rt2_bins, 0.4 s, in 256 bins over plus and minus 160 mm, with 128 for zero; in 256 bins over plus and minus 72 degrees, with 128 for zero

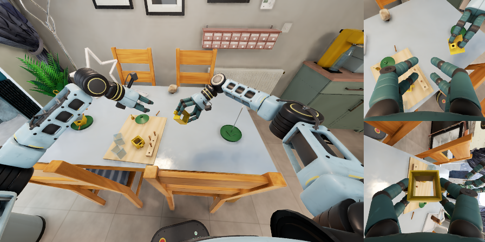R 563 -110 270, -14 78 -61, 6 62 78, 51, tips 19 -33 131, 19 34 131, -19 33 131, -19 -33 131. L 585 56 344, 40 -52 -75, -77 -63 2, 23, tips 19 20 131, 19 -19 131, -19 -20 131, -19 20 131. Base. Head -11 46. Camera 134 -16 681, 68 -14 -72, -20 -98 0

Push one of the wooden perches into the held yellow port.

0 128 128 128 128 128 128 173 128 128 128 128 128 128 128 128 128 128 128 128 135 135 104 154 125 94 203 128 128 128 128 128 128 128 128 128 128 128 128 128 128 128 128 128
